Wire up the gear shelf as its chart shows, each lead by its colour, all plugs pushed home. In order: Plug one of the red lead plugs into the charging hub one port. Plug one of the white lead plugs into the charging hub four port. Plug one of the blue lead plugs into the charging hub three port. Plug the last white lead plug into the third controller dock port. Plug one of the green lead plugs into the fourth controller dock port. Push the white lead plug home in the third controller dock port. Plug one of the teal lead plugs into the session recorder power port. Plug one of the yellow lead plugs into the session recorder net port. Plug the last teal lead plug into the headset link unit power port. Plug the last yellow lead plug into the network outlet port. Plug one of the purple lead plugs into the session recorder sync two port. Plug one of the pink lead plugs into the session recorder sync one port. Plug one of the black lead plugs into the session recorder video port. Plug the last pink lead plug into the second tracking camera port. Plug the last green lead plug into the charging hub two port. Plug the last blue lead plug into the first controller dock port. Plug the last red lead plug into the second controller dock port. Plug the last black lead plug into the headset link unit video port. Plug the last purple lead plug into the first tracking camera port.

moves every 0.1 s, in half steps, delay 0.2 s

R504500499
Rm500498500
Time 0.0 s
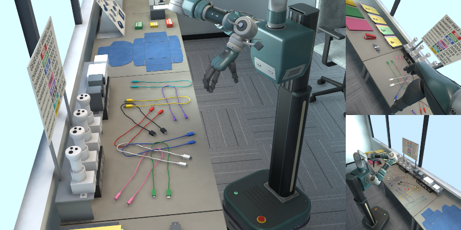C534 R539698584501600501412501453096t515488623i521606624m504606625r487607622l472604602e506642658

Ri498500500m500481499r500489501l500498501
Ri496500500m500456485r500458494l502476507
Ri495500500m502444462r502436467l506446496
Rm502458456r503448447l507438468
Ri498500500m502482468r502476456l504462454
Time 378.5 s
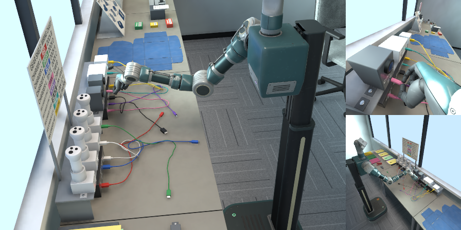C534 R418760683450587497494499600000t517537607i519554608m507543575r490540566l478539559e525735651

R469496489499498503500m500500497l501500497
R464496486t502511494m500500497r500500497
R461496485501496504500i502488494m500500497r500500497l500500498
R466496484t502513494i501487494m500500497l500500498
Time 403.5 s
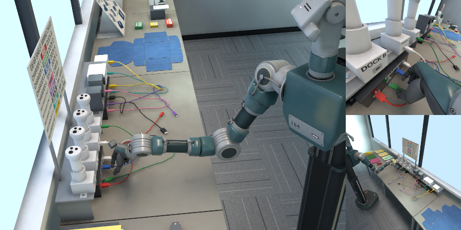C534 R428775560457589486467500594016t515525624i516568625m506544574r490540566l478539559e539745555

R502508499
hold
hold
hold
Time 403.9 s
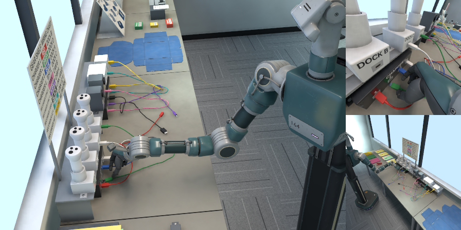C534 R427779561458589485466500594016t515525624i516568625m506544574r490540566l478539559e539745556

R498510497
R491522494500502500500
R491528494
R492528496
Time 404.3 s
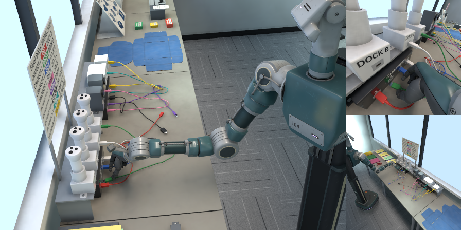C534 R426781560458589485466500594016t515525624i516568625m506544574r490540566l478539559e538745555

R496522498
R499514498
R502506499
hold
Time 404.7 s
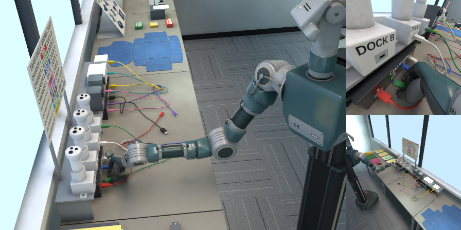C534 R424787560458589485467500594016t515525624i516568625m506544574r490540566l478539559e536744554

hold
R501502502t499502500i499497500
R501500504t499504500i499495500
hold
R503502501t499504500i500494500
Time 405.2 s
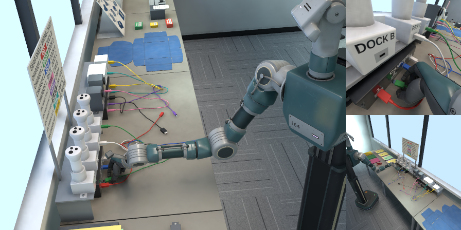C534 R424787560458589485466500594016t516525624i516568625m506544574r490540566l478539559e536743553

Rt500504500i501494500
Rt500504500i501493499
Rt500504500i501493499
R503500501t499500500i500498500
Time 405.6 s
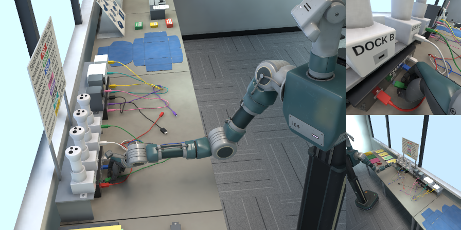C534 R423787560458589485467500594009t515529624i515562626m506543574r490540566l478539559e536743554

R506496501t500506498i501492498m500500499r500500499l501500499
R507494503t501513496i502485495m500500497r500500497l501500497
R509492503t501516495i502484494
R511492502t501509497i501491496m500500497r500500497
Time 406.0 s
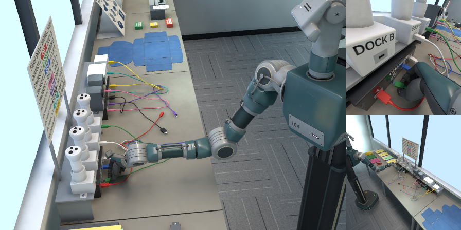C534 R424787560458589485467500594006t515530624i516559626m506543574r490540566l479539559e536744554

R510490501t501507498i501493497m500500497r500500497l501500498
R507480500l501500498
R504456499t501508498m500500497r500500497l500500498
R503434501i501493498m500500497r500500497l500500498e493496512
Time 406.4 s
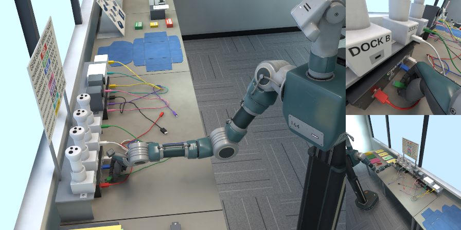C534 R425786561458589485467500594005t515531624i516558625m506544570r490540562l479539556e538744554

R503446501
R503472501m500500497r499501497l500501498
Rm500500497
hold
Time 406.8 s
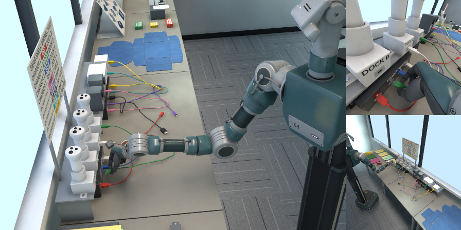C534 R426775561458589485467500594006t515531624i516558625m506544567r491540559l479539554e537744556

Rm500501498r500501499l500501499
hold
R504498499
R516506499499512503500r500502499l500501499
R528516498498524508500
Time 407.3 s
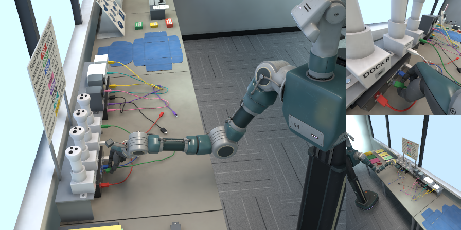C534 R426774561458589485467500594006t515531624i516558625m506545563r490542557l478541552e537744556

R527520497498526508500
R517520496499524506500
R502520496499522506500
R497520495500520507500
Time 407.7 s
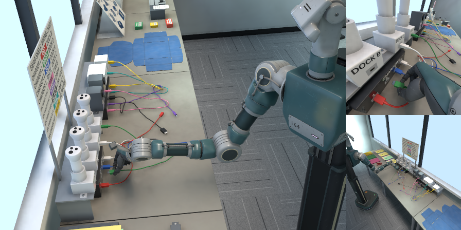C534 R430778561452587491481500598006t515531624i516558625m506545563r490543556l478542551e540746552

R498514497501514504500
R502506499
R500498500500502500500
hold
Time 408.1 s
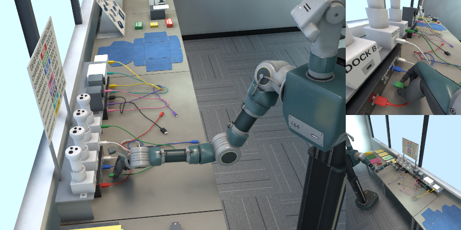C534 R429782560448586497493500600006t515531624i516558625m506545563r490543556l478542551e539745547

hold
hold
R490498499500502500500
R480496499500504500500
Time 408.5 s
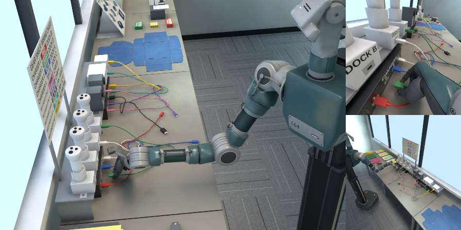C534 R429782560449586497494500600006t515531624i516558625m506545563r490543556l478542551e538745547

R479496497500504500500
R489498498
R496498498
hold
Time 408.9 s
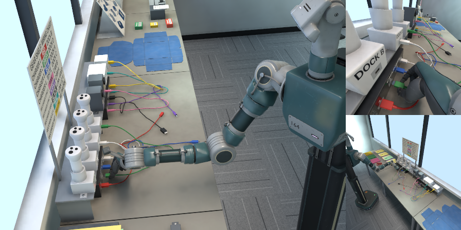C534 R425782560449586498496500600006t515531624i516558625m506545563r490543556l478542551e534743546

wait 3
R500498500500498500500
R496498501
R493498500499498503500
R494496499
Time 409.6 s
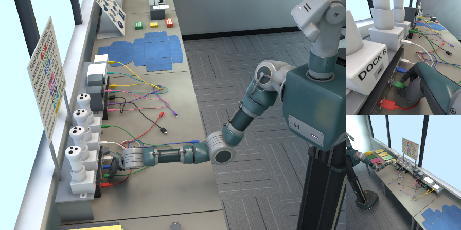C534 R424782560449586498496500600006t515531624i516558625m506545563r490543556l478542551e533742546

Rt502509498
R499498498500500500500t503510498i502490497
R499498498t503512497i502488496
Rt503514496i502486495
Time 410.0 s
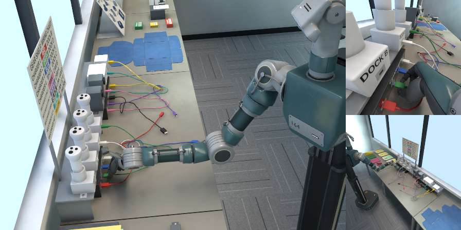C534 R423781560448585497495500600006t514531624i516559625m506545563r490543556l478542551e533742546

Rt504515495i503484494m500500499
Rt504520493i504480492
R497496499500508500500t505525490i505475488
R496496498500514500500i504473487
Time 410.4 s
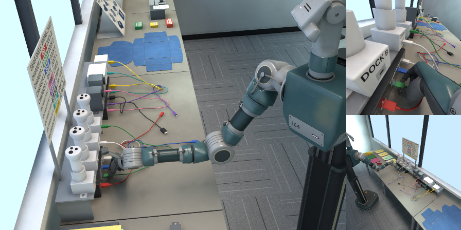C534 R423782560448586497495500600005t514532624i516559625m506545563r490543556l478542551e532742546

R496496493500510500500t506525490i503472487
R497498495501506502500
R496496493499504503500
R494496492498504501500
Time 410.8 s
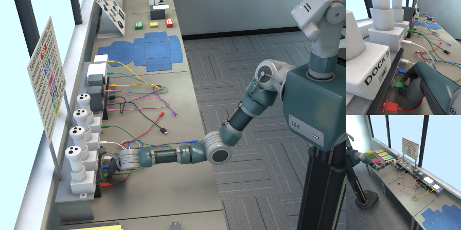C534 R423782560449586501502500600004t513533623i516559625m506545562r490543556l478542551e530740544

hold
R495498496500502500500
hold
hold
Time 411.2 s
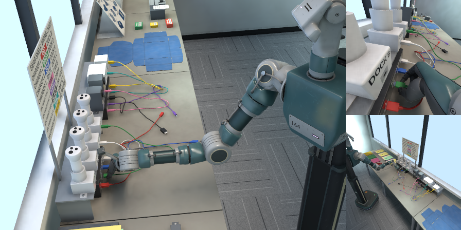C534 R422781559449586502505500600003t513534623i516559626m506545562r490543556l478542551e529739543

R492496496t509525490
R491496494500502500500
R488494493500506500500
R486494493498508501500
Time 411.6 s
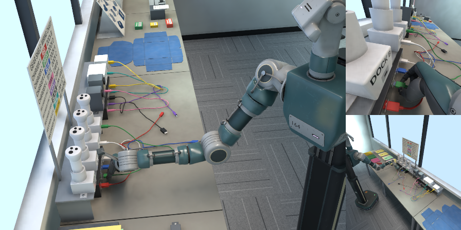C534 R422781559449586503506500600003t513534623i516559626m506545562r490543556l478542551e528739542

hold
hold
hold
hold
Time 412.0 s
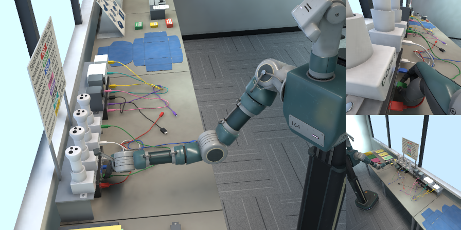C534 R421781559450586505510500600004t515534623i516559626m506545562r490543556l478542551e525737541

R493498500499496498500t507529487i507468483
R488498503499494496500t507535483i508462478
R485496503499500496500t508536482i509461477
R484496498499506498500t509536481
R485498496500508500500
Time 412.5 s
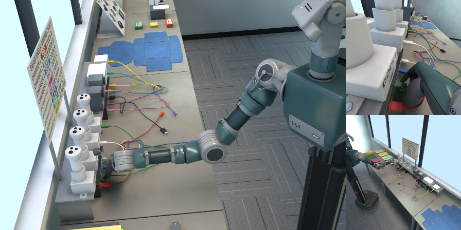C534 R420781559452588504508500600003t515534623i516559625m506545562r490543556l478542551e524736541

R485500496500506500500
R484500498498506501500t508535482i509460476
R486502497
R489500498499502503500
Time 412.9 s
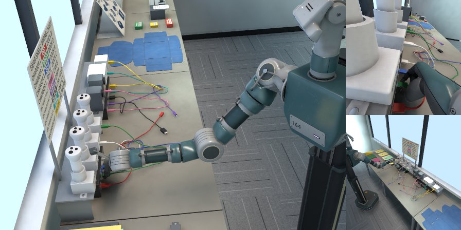C534 R419780559454588506513500599002t512535622i516560626m506545562r490543556l478542551e521733540

R491500497
hold
hold
hold
